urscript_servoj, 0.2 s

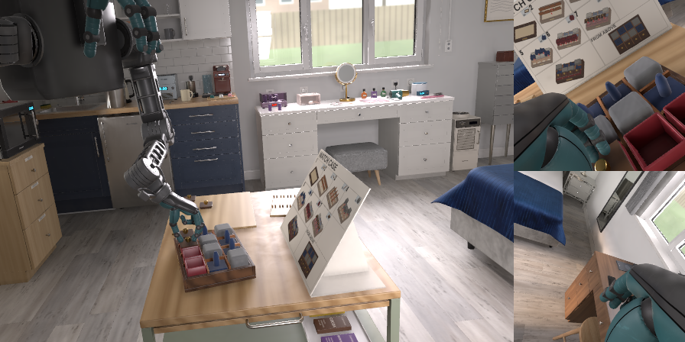R joints 77 67 -49 89 -108 83 -163, 598 -448 606, 0 0 -100, 100 0 0, 96, tips 15 -12 123, 21 106 124, 4 106 125, -13 107 122. L joints 6 5 -62 88 -28 -92 100, 349 -11 82, 0 -3 -100, -79 -61 2, 23, tips 16 -28 125, 24 -66 125, 7 -66 125, -10 -40 65. Torso joints 567. Base. Camera 1032 -936 590, -42 87 -28, 91 41 -7
servoj([1.3391, 1.1619, -0.8539, 1.5595, -1.8793, 1.4556, -2.8465]) # right
rq_move(0) # right
set_thumb([0.015, -0.012, 0.123]) # right
set_index([0.021, 0.106, 0.124]) # right
set_middle([0.004, 0.106, 0.125]) # right
set_ring([-0.013, 0.107, 0.122]) # right
servoj([0.1016, 0.0828, -1.0831, 1.5415, -0.4936, -1.6038, 1.7443]) # left
rq_move(194) # left
set_thumb([0.016, -0.028, 0.125]) # left
set_index([0.024, -0.066, 0.125]) # left
set_middle([0.007, -0.066, 0.125]) # left
set_ring([-0.010, -0.040, 0.065]) # left
set_torso([0.567])
set_base([0.000, 0.000, 0.0000])

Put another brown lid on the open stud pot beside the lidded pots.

servoj([0.1013, 0.0837, -1.0828, 1.5480, -0.4940, -1.6085, 1.7416]) # left
rq_move(196) # left
set_thumb([0.015, -0.029, 0.125]) # left
set_ring([-0.010, -0.040, 0.066]) # left
set_base([0.000, 0.000, 0.0002])
